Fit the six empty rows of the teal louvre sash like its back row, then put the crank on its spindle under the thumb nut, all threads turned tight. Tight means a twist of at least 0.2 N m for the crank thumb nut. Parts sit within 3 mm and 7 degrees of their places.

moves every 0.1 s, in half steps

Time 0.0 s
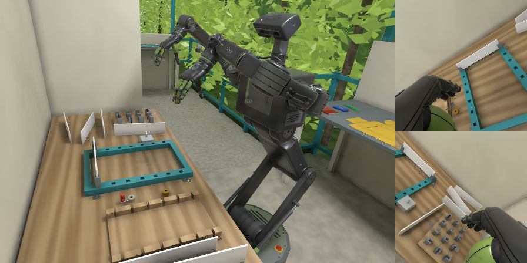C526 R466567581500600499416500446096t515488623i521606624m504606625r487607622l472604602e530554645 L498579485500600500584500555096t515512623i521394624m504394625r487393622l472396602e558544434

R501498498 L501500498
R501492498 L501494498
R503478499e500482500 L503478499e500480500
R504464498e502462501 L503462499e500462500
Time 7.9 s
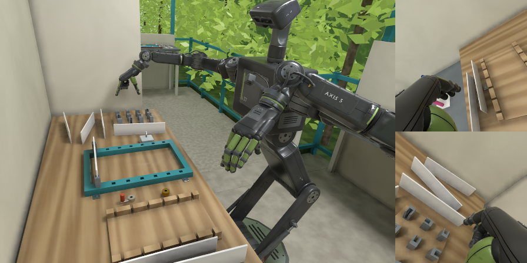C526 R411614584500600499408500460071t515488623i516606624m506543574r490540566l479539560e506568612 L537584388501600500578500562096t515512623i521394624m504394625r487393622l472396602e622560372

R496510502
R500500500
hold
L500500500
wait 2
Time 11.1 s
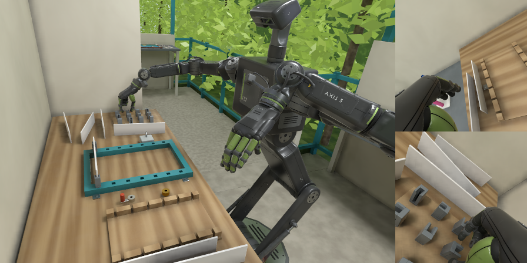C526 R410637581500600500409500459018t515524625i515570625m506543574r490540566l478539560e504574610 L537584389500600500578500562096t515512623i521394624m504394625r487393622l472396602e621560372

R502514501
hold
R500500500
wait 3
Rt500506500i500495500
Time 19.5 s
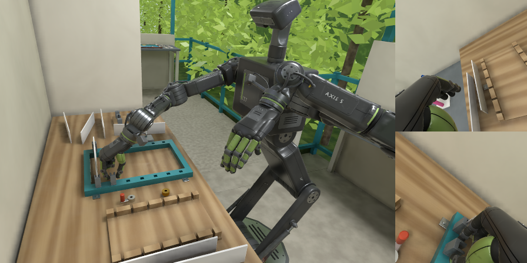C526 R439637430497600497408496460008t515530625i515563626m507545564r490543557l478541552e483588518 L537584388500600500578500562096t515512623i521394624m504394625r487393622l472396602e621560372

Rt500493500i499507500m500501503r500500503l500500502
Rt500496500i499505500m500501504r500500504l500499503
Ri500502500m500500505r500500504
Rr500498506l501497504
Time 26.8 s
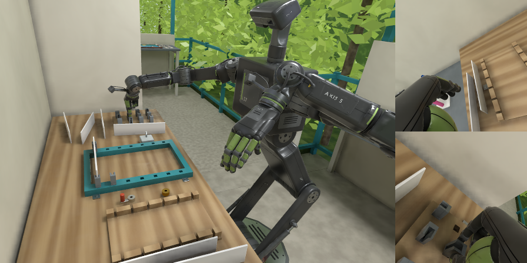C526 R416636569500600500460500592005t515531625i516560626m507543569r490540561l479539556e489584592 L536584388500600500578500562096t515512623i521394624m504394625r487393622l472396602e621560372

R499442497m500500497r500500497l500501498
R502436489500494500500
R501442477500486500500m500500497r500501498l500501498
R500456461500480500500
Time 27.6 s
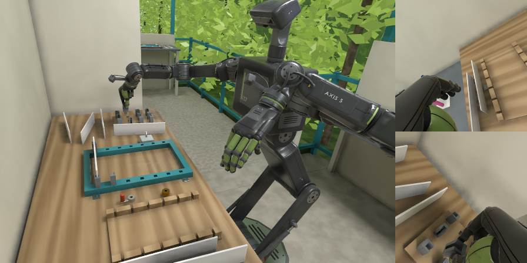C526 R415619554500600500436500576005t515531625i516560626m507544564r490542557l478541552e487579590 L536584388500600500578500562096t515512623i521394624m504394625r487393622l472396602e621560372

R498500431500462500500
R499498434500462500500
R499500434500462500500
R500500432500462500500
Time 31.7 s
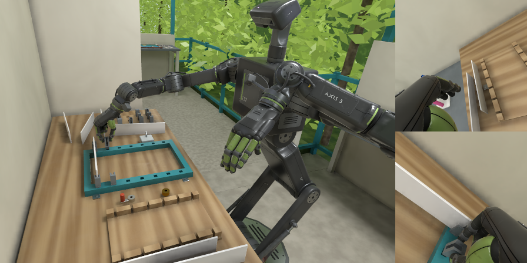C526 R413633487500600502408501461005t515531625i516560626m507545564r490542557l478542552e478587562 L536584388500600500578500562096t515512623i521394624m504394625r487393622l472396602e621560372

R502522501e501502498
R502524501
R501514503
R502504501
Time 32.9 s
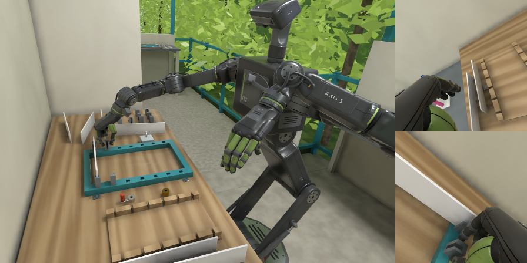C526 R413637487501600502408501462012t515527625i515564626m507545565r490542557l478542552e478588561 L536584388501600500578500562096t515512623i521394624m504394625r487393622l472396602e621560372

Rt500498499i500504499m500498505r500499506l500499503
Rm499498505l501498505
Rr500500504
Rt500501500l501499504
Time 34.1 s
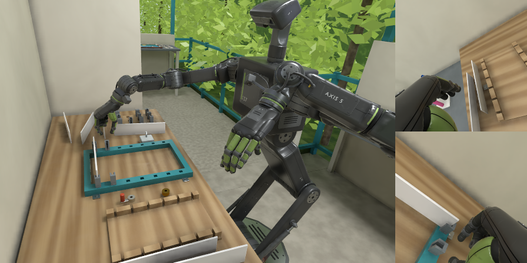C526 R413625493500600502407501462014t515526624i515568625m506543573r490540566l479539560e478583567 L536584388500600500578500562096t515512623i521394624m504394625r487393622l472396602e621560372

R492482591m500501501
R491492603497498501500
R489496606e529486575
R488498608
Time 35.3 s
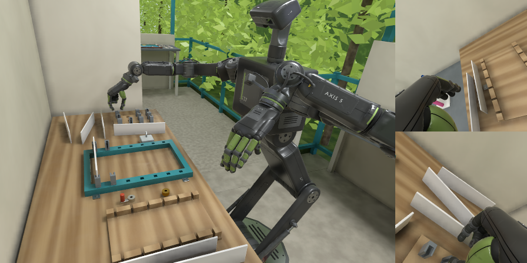C526 R404625559500600500408500460015t515526624i515568625m506543574r490540566l479539560e495577601 L537584389500600500578500562096t515512623i521394624m504394625r487393622l472396602e621560372

R496522538
R498520518
R499512504
R501506498
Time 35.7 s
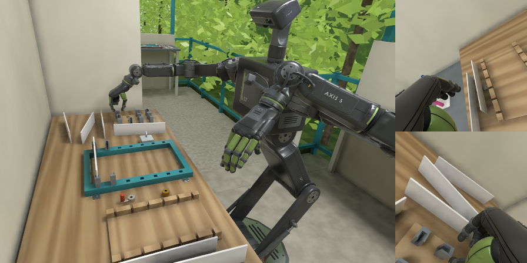C526 R403629564500600500408500460015t515526624i515568625m506543574r490540566l479539560e496578602 L537584389500600500578500562096t515512623i521394624m504394625r487393622l472396602e621560372

hold
hold
R502498501
R500502500t500499500i500501500
R501512498
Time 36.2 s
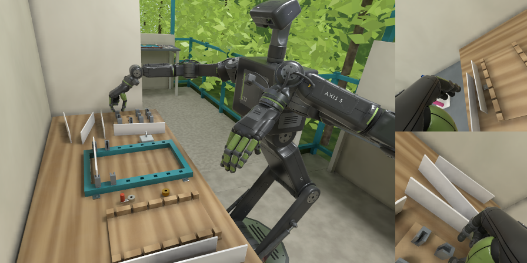C526 R403630564500600500408500460015t515525624i515568625m506544574r490540566l479539560e496578602 L537584388500600500578500562096t515512623i521394624m504394625r487393622l472396602e621560372

R502524497e498500499
R501534498
R500532500
R501528498
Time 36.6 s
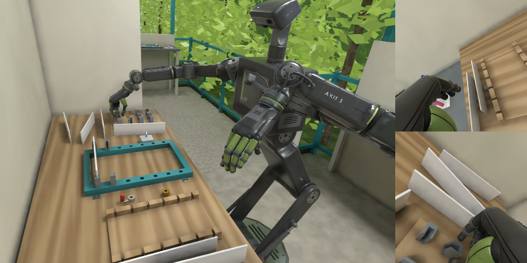C526 R403637563500600500408500460016t515525624i515569625m506544574r490540566l479539560e495579601 L536584388500600500578500562096t515512623i521394624m504394625r487393622l472396602e621560372

R500516500
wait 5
R501500498
hold
hold
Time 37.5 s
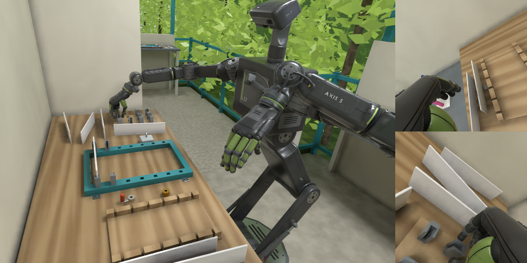C526 R403639563500600500408500460016t515525624i515569625m506544574r490540566l479539560e495580601 L536584388500600500578500562096t515512623i521394624m504394625r487393622l472396602e621560372

hold
Rt500504500i500496500
hold
Rt500504500i500496500
Rt500504500i500495500
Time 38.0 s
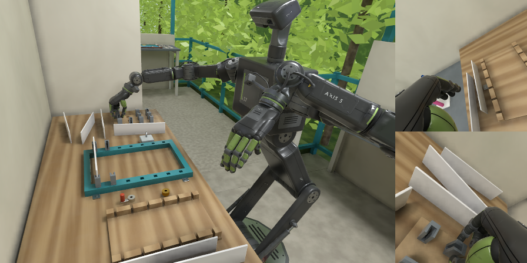C526 R403639563500600500408500460010t515529624i515565625m506544574r490540566l479539560e495580601 L537584388500600500578500562096t515512623i521394624m504394625r487393622l472396602e621560372

hold
Rt500503500i500495500
Rt500503500i500495500
Rt500499500i500499500
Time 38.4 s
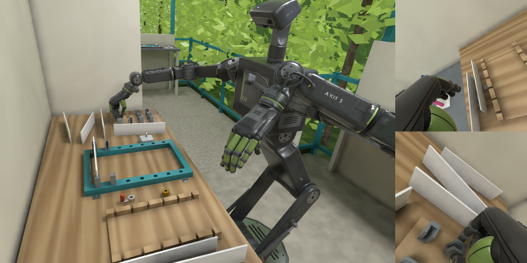C526 R403639563500600500408500460006t515531624i515561626m506544574r490540566l479539560e495580601 L537584388500600500578500562096t515512623i521394624m504394625r487393622l472396602e621560372

Rt501504499i501495498m500500499r500500499l500500499
Rt501507498i501494498m500500497r500500497l501500497
R502496501t501509498i501493498
R502490501m500500497r500500497
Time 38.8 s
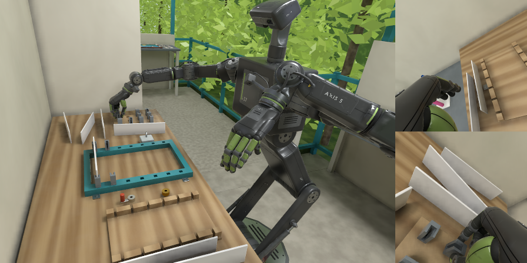C526 R403638563500600501408500460005t515531624i516560625m507544571r490540563l479539557e495580601 L536584388500600500578500562096t515512623i521394624m504394625r487393622l472396602e621560372

R500476500t500507498m500500497r500500497l500500497
R500460500m500500497
R503446495m500500497r500500497
R506436487498500499500m500500497r500501497l500501498
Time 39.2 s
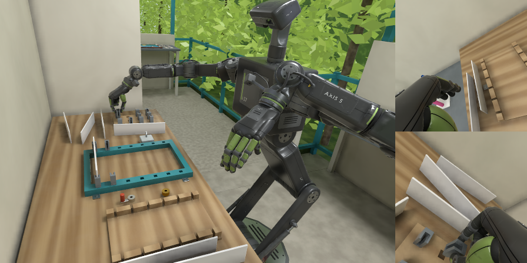C526 R403629562500600500408500460005t515532624i516560625m507544568r490540560l479539555e496578602 L536584389500600500578500562096t515512623i521394624m504394625r487393622l472396602e621560372

R509438472
R514452454m500500497
R521470432
R526486414r500501499l500501499
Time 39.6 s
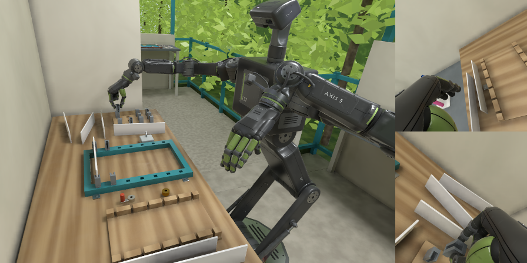C526 R407620551500600500408500460005t515532624i516560625m507544565r490541559l479540553e495575601 L537584389500600500578500562096t515512623i521394624m504394625r487393622l472396602e621560372

R528498405
R529500404
R530500402501500498500e477504470
R530500402
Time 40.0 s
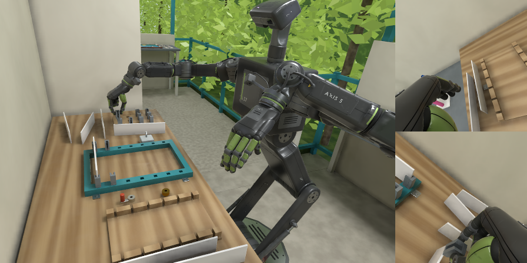C526 R413620529500600500408501461005t515532624i516560625m507544565r490542558l478541552e490577596 L536584388501600500578500562096t515512623i521394624m504394625r487393622l472396602e621560372

R530500402
R530500402
R529500404
R529502404
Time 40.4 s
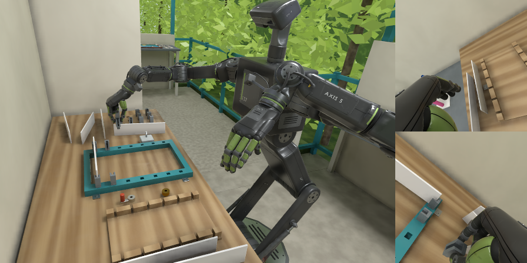C526 R420620508501600500408501461005t515532624i516560625m507544565r490542558l478541552e484580585 L536584388500600500578500562096t515512623i521394624m504394625r487393622l472396602e621560372

R529508411
R524518425
R518528445
R511536466
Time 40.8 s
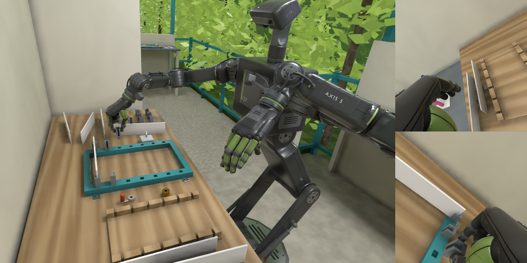C526 R424624493500600500408500461005t515532624i516560625m507544565r490542558l478541552e480584574 L536584388500600500578500562096t515512623i521394624m504394625r487393622l472396602e621560372

R507536483500500500500
R503528495e499504494
R502516501
R501504503
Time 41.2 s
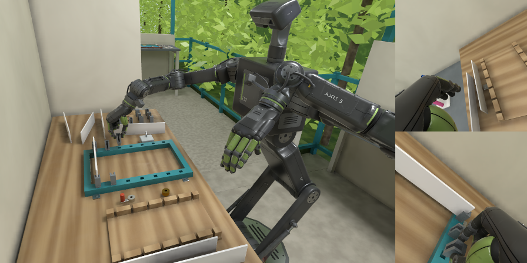C526 R425630491501600500408501461005t515532624i516560625m507544565r490542558l478541552e480586572 L537584388500600500578500562096t515512623i521394624m504394625r487393622l472396602e621560372

hold
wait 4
R501498503
hold
hold
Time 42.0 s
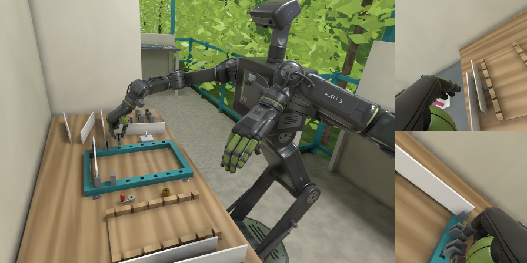C526 R425630492501600500408501461005t515532624i516560625m507544565r490542558l478541552e480586572 L537584388500600500578500562096t515512623i521394624m504394625r487393622l472396602e621560372

hold
R502504501501502503500
R502510504501502506500
R502512504499502504500
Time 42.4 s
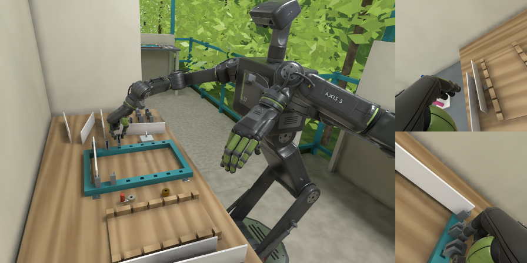C526 R425631492498600501408499461005t515532624i516560625m507544565r490542558l478541552e480587573 L537584388500600500578500562096t515512623i521394624m504394625r487393622l472396602e621560372

R502510504
R502506501501502503500
hold
R502500501500500500500
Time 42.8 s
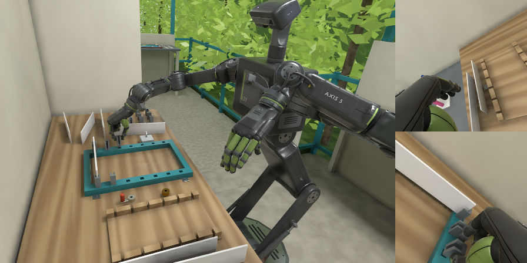C526 R425632492497600501407497463005t515532624i516560625m507544565r490542558l478541552e481588573 L537584388500600500578500562096t515512623i521394624m504394625r487393622l472396602e621560372

hold
hold
R500502500498500499500
R500508500497502498500
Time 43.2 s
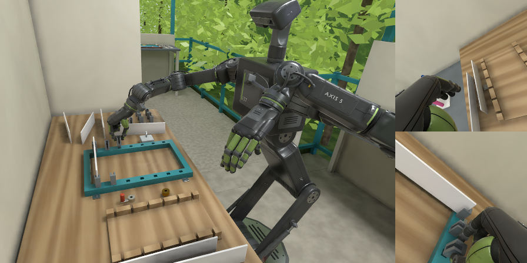C526 R425633492498600500407498463005t515532624i516560625m507544565r490542558l478541552e481588573 L537584388500600500578500562096t515512623i521394624m504394625r487393622l472396602e621560372

R502518501
R502522501
R502516501
Rt502507499r499501499
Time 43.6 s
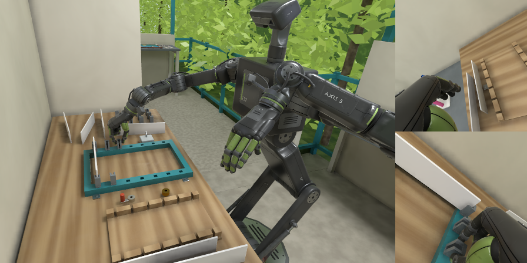C526 R425637492498600499407498463005t515532624i516560625m507544565r490542558l478541552e481589573 L537584388500600500578500562096t515512623i521394624m504394625r487393622l472396602e621560372

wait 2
Rt500503499i500497499
Rt500500499i500499500r501499500
Rt500498500i500502500
Rt500496500i500504500
Rt500494500i500507500m500500502r500500502l500500502
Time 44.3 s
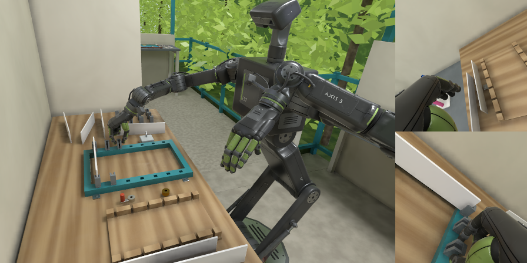C526 R425637492498600499407498463010t515529624i516563625m507544565r491541557l478541552e481589573 L537584388500600500578500562096t515512623i521394624m504394625r487393622l472396602e621560372

Rt500495500r500499502l501498503
Rt500498500m500499507r500499506l501497503
Rl501498503
R502496501m499501504r499500503l500499503
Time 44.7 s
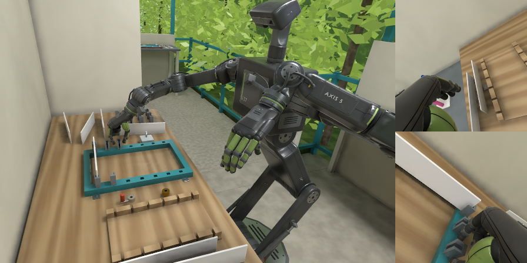C526 R425637492498600499407498463015t515525624i515569626m507543571r491540563l479538556e481589573 L537584388500600500578500562096t515512623i521394624m504394625r487393622l472396602e621560372

R502490501i500499500m499500502r499500502l500500502
R501478503m500500502r500500502l500500502
R501464503m500500502r500500502
R499456512m500500502r500500502
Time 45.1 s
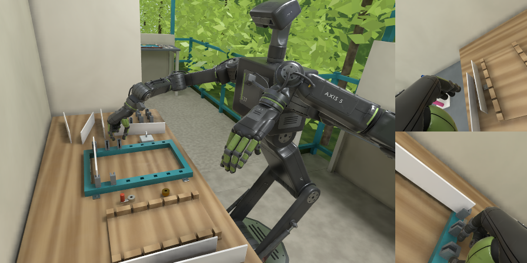C526 R425631492498600499407498463015t515526624i516568626m506543573r490540565l479538558e481588573 L536584388500600500578500562096t515512623i521394624m504394625r487393622l472396602e621560372

R498454528l500501501
R498460549m500500501
R500470572501498498500
R497482590
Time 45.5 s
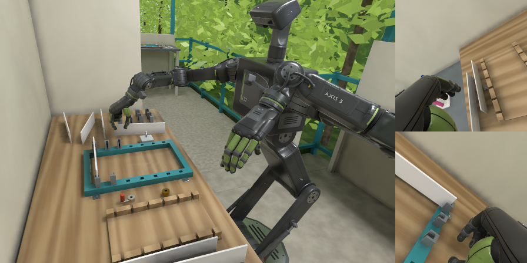C526 R424624505499600500407499463015t515526624i516568626m506543574r490540566l478539559e483584581 L536584388500600500578500562096t515512623i521394624m504394625r487393622l472396602e621560372

R498492600
R497498604e542474574
R496498606500498500500e546470572
R495498608
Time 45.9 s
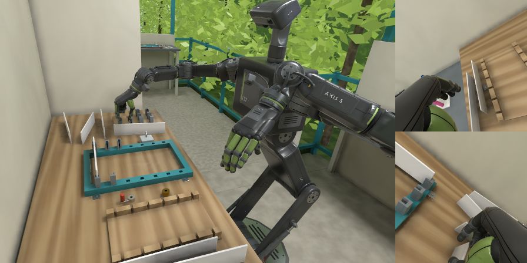C526 R423623528499600500408499462015t515526624i516568626m506543574r490540566l478539559e492578597 L537584388500600500578500562096t515512623i521394624m504394625r487393622l472396602e621560372

R496498606499498497500
R496500603
R496506596
R498514578
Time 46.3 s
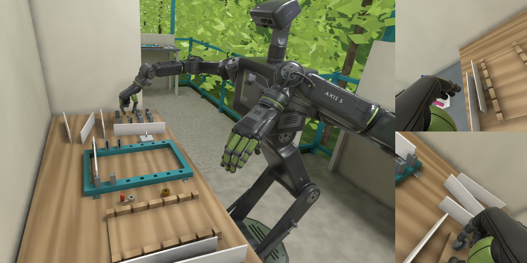C526 R422625549500600500408500461015t515526624i516568626m506543574r490540566l478539559e502573608 L537584389500600500578500562096t515512623i521394624m504394625r487393622l472396602e621560372

R497520558
R497522537
R499520516
R501514506
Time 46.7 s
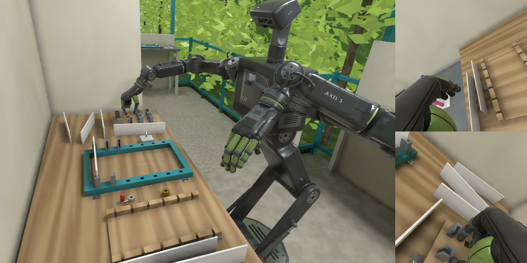C526 R421629556501600500408500461015t515526624i516568626m506543574r490540566l478539559e505572611 L537584388500600500578500562096t515512623i521394624m504394625r487393622l472396602e621560372

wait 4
R501500498
hold
R501500498
hold
hold
hold
R500506500502498501500t500499500i499501500
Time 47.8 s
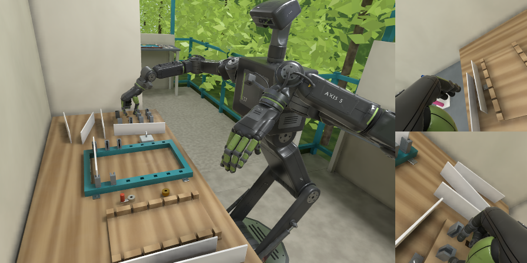C526 R421630556500600500408500461015t515526624i516568626m506543574r490540566l478539559e505572611 L537584388500600500578500562096t515512623i521394624m504394625r487393622l472396602e621560372

R500516500
R502528501
R501534503500498500500
R500530500
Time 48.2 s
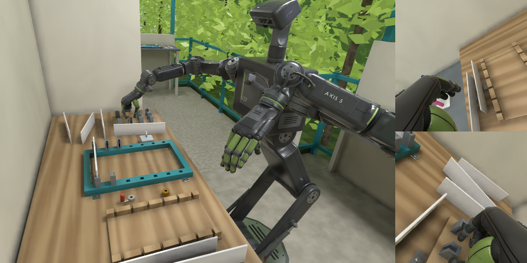C526 R421635556500600501408500460016t515525624i515569626m506543574r490540566l478539559e505574610 L537584388500600500578500562096t515512623i521394624m504394625r487393622l472396602e621560372

R500522500
R500512500
hold
hold
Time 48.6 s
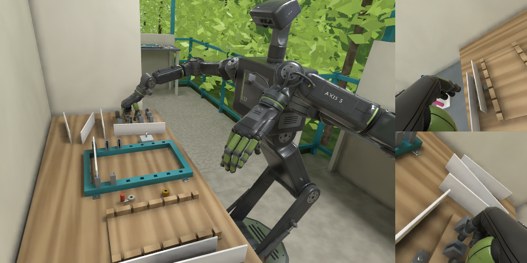C526 R421639556500600500409500459016t515525624i515569626m506543574r490540566l478539559e504575610 L537584388500600500578500562096t515512623i521394624m504394625r487393622l472396602e621560372

hold
Rt500505500i500494500
hold
Ri501493499
Rt500504500i501493499
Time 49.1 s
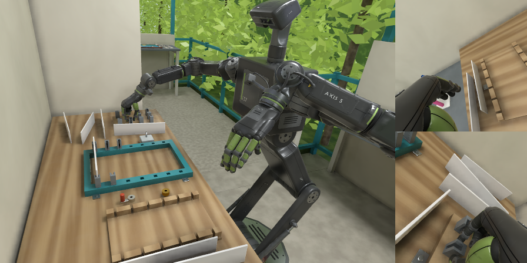C526 R421639556500600500409500459008t515529624i515562625m506543574r490540566l478539559e504575610 L537584388500600500578500562096t515512623i521394624m504394625r487393622l472396602e621560372

Rt500504500i501494500
Rt500501500i500498500
Rt500503499i500498499m500500499r500500499
Rt501507498i501495498m500500497r500500497l501500497
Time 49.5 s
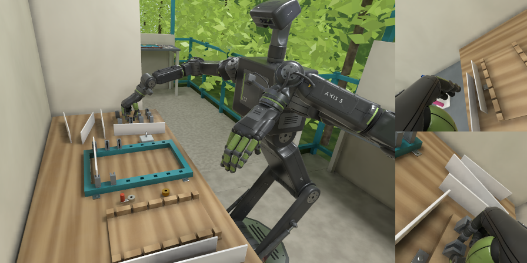C526 R421638556500600500409500459006t515530624i516560625m506543574r490540566l478539559e504575610 L537584388500600500578500562096t515512623i521394624m504394625r487393622l472396602e621560372

R502496501i501495498
R503490499t501508498i501493498m500500497r500500497
R501478498m500500497r500500497l500500498
R500462500m500500497l500500498
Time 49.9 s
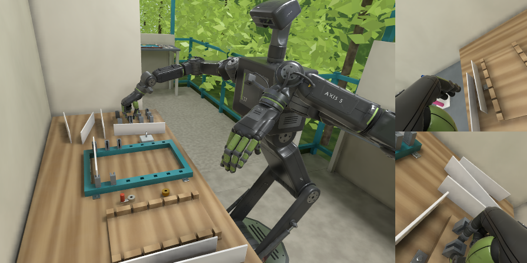C526 R421635556500600500409500459005t515531624i516560625m506544570r490540562l479539556e505574610 L537584388500600500578500562096t515512623i521394624m504394625r487393622l472396602e621560372

R502448497m500500497r500500497l500501498
R505438489
R508440474m500500497r500501498l500501498
R510450456
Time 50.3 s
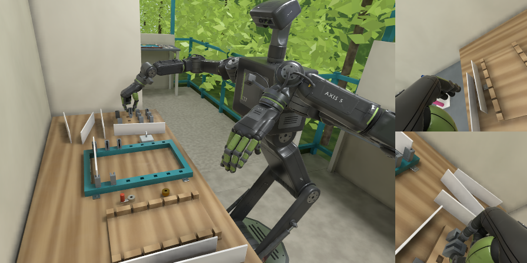C526 R422623552500600500409500460005t515531624i516560625m507544567r490541559l478540553e505572611 L537584389500600500578500562096t515512623i521394624m504394625r487393622l472396602e621560372

R516468436
R521486418m500501498r500501498l500501499e471506475
R524498407
R524500403501500498500
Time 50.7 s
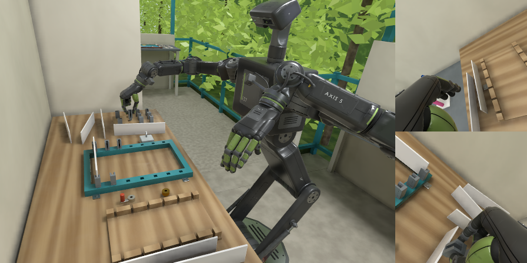C526 R427620534500600501409500460006t515531624i516560625m507545565r490542558l478541552e499573606 L537584388500600500578500562096t515512623i521394624m504394625r487393622l472396602e621560372

R524500403
R524500403
R524500403
R523502405
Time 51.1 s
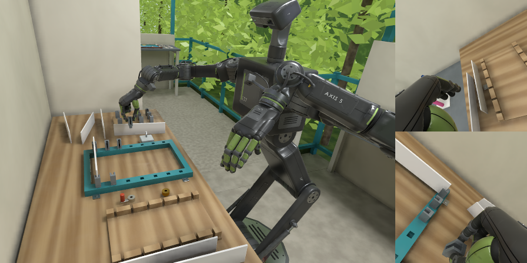C526 R432620513500600501408500460006t515531624i516560625m507545564r490542557l478541552e489579594 L537584388500600500578500562096t515512623i521394624m504394625r487393622l472396602e621560372

R522508414
R519520426
R514530447
R510536468
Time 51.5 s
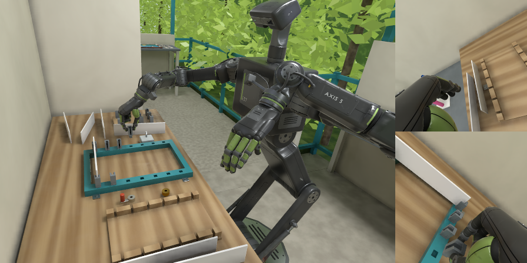C526 R436625498500600501408500460006t515531624i516560625m507545564r490542557l478541552e484584582 L536584388500600500578500562096t515512623i521394624m504394625r487393622l472396602e621560372

R506534484
R504528493
R503516499
hold
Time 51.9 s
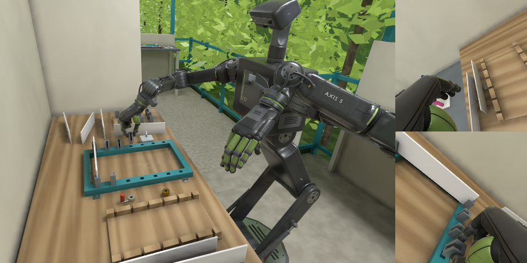C526 R436630496500600501409500460006t515531624i516560625m507545564r490542557l478541552e484587580 L537584388500600500578500562096t515512623i521394624m504394625r487393622l472396602e621560372

R499500502
hold
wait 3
R502498504
hold
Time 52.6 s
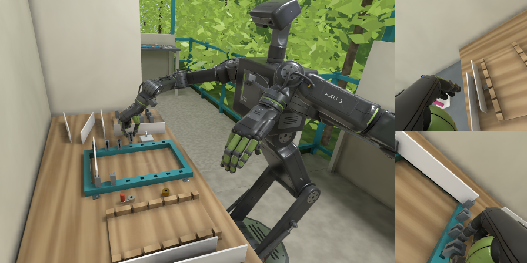C526 R436630497500600501409500460006t515531624i516560625m507545564r490542557l478541552e484587581 L537584388500600500578500562096t515512623i521394624m504394625r487393622l472396602e621560372

hold
hold
R501504503499502502500
R502510504498504503500
R502512504499504504500e502500504
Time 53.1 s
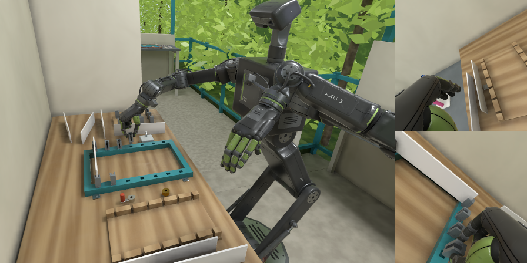C526 R436631497499600500408499461006t515531624i516560625m507545564r490542557l478541552e484588581 L537584388500600500578500562096t515512623i521394624m504394625r487393622l472396602e621560372

R501510503
R500504500
hold
hold
